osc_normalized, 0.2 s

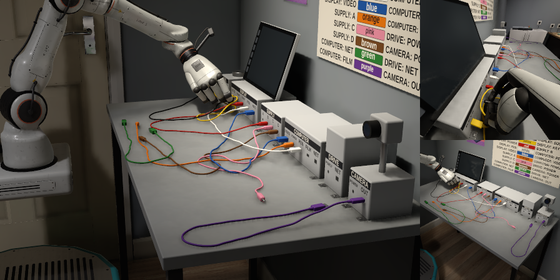R 722 52 831, 55 1 -84, -2 -100 -2, 0, tips 21 56 153, 26 80 157, 9 64 89, -14 62 79, -32 59 72. Base. Camera 189 -1816 1327, 23 92 -31, 97 -24 -1

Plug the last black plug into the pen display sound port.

[-0.043, 0.002, -0.008, 0.000, 0.000, 0.000, 1.00, 0.000, 0.000, 0.000, 0.000, 0.000, 0.000, 0.000, 0.000, 0.000, 0.000, 0.000, 0.000, 0.000, 0.000, 0.000, 0.000, 0.000, 0.000]
